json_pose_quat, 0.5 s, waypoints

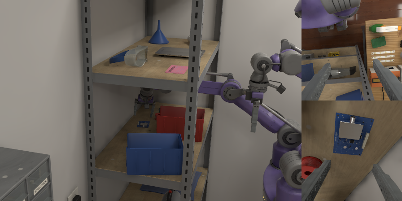R 726 -280 48, 21 -42 -88, 96 28 10, 80. L 151 199 259, 0 0 -100, 0 100 0, 80. Camera 205 1534 796, 24 -91 -33, -96 -26 2
{"right": {"position": [0.726, -0.280, 0.048], "rotation": [0.217, 0.593, 0.769, -0.103], "gripper": 0.080}, "left": {"position": [0.151, 0.199, 0.259], "rotation": [0.000, 0.000, 1.000, 0.000], "gripper": 0.080}}

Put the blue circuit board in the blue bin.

{"right": {"position": [0.712, -0.268, 0.040], "rotation": [0.167, 0.626, 0.749, -0.141]}}
